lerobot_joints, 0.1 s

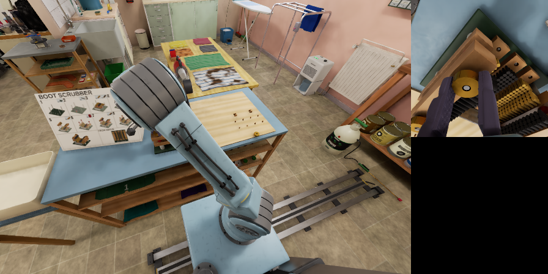R joints -49 34 -29 99 4 61 35, 511 251 147, 0 0 -100, 64 76 0, 27. Torso joints 484. Base. Head -19 52. Camera 11 160 665, 59 -20 -78, -32 -95 0
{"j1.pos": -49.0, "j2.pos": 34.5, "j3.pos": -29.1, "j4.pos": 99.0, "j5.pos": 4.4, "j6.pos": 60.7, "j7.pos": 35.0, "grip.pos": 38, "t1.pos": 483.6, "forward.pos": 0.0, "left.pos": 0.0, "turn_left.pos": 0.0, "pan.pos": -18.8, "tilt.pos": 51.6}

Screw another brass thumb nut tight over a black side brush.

{"j1.pos": -53.1, "j2.pos": 36.5, "j3.pos": -37.0, "j4.pos": 98.8, "j5.pos": 9.7, "j6.pos": 62.8, "j7.pos": 57.4, "grip.pos": 0, "t1.pos": 483.7, "forward.pos": 0.0, "left.pos": 0.1, "turn_left.pos": 0.0, "pan.pos": -18.9, "tilt.pos": 51.6}
